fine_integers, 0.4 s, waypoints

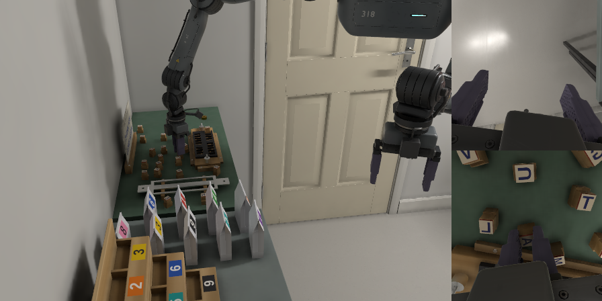R 142 -683 36, 0 0 -100, -65 -76 0, 17. L 565 29 291, 0 0 -100, 0 -100 0, 94. Base. Camera 1365 -96 773, -83 -27 -48, -30 95 -2
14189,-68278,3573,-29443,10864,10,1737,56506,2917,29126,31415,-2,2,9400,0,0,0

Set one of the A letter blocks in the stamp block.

14192,-68285,5048,-29502,10758,13,888,56501,2923,29120,31416,-1,1,9400,9,3,-3
